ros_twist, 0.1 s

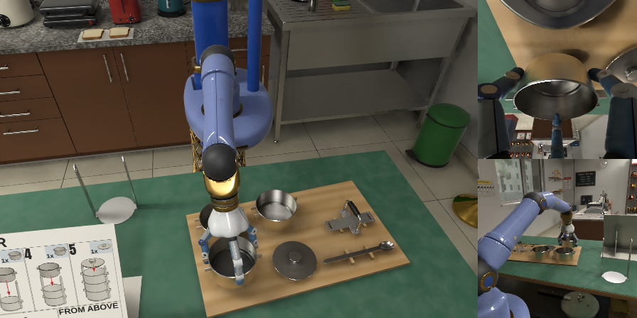R 753 -83 75, 34 4 -94, 42 89 19, 109, tips 0 -66 148, 54 30 147, -52 29 147. Base. Camera 1197 -156 800, -73 14 -67, 19 98 0

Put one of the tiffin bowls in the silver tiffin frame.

twist: {linear: {x: -0.075, y: -0.099, z: 0.193}, angular: {x: -0.01, y: 0.00, z: 0.04}}
gripper: {position: 0.094}
thumb: {thumb_x: 0.000, thumb_y: 0.000, thumb_z: 0.000}
index: {index_x: 0.000, index_y: 0.000, index_z: 0.000}
middle: {middle_x: 0.000, middle_y: 0.000, middle_z: 0.000}
cmd_vel: {linear: {x: 0.000, y: 0.000}, angular: {z: 0.00}}
